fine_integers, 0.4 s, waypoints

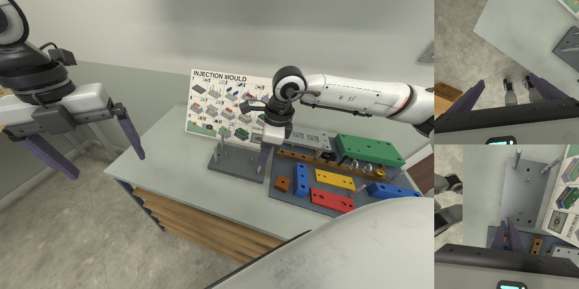R 372 -296 102, 0 0 -100, 75 -66 0, 11. L 436 115 223, 0 0 -100, 0 -100 0, 128. Base. Camera 145 -32 488, 65 -28 -70, -39 -92 0
37249,-29634,10196,-28640,-12877,38,1085,43573,11512,22343,31413,31,-6,12800,0,0,0

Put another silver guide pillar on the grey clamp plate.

37249,-29619,8803,-28637,-12875,38,0,43566,11508,22347,31414,29,-5,12800,-1,1,2
